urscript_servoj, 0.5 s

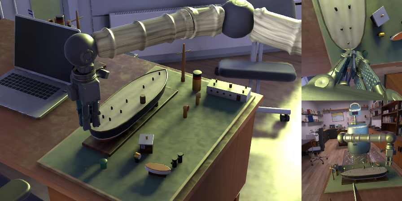R joints 98 -16 89 63 -83 -91 -3, 702 416 884, 1 0 -100, -99 14 -1, 13. Torso joints 494. Camera -207 948 1657, 63 -53 -56, -65 -76 -2
servoj([1.7126, -0.2730, 1.5504, 1.0950, -1.4400, -1.5821, -0.0588])
rq_move(226)
set_torso([0.494])

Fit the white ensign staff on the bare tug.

servoj([1.6997, -0.2347, 1.5507, 1.1231, -1.4514, -1.5887, -0.5044])
rq_move(255)
set_torso([0.493])
